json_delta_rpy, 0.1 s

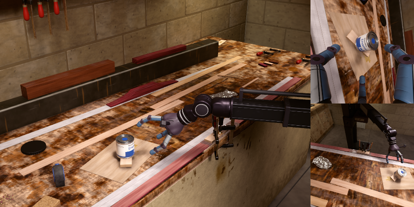R 501 -830 109, 37 -69 -62, -62 -68 39, 118, tips 0 -67 147, 58 33 147, -58 33 147. Camera 1442 9 841, -68 -59 -42, -65 76 -1

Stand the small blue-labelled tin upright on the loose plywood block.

{"done": true}
